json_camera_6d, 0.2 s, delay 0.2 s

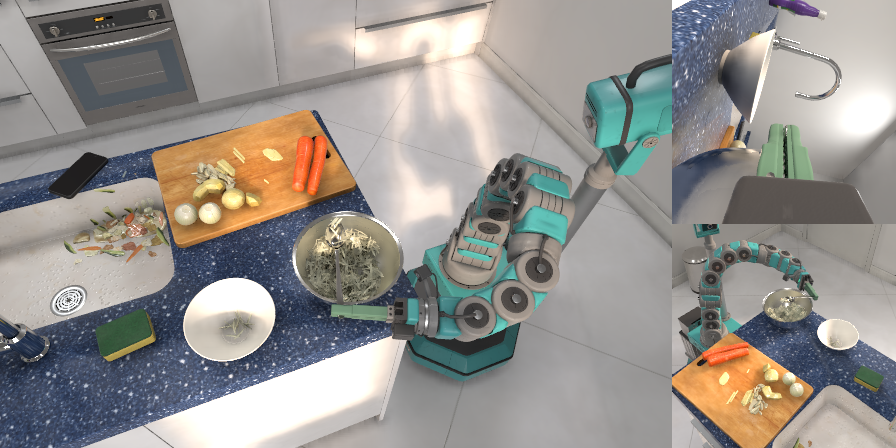R 3 155 798, -100 -6 3, 0 -45 -89, 1. Camera 1695, 0 -61 -79
{"arm": {"position": [0.003, 0.155, 0.798], "rotation": [-0.068, 0.891, -0.448, -0.002, -0.449, -0.893], "gripper": 0.001}}

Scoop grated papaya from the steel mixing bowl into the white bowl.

{"arm": {"position": [0.004, 0.155, 0.798], "rotation": [-0.068, 0.892, -0.447, -0.001, -0.448, -0.894], "gripper": 0.000}}
